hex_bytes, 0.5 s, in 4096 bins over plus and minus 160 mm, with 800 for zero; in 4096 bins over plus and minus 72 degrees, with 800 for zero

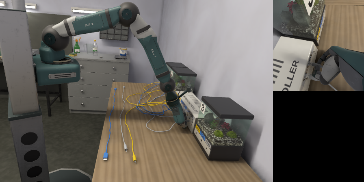R 293 461 821, 57 63 53, -3 66 -75, 0, tips 19 35 106, 18 56 109, 6 45 62. Base. Camera 491, 3 35 94, 100 -8 0

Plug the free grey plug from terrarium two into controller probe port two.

81F7FD8118027FD804FFF7EE7FF7FF800800800800800800800800800
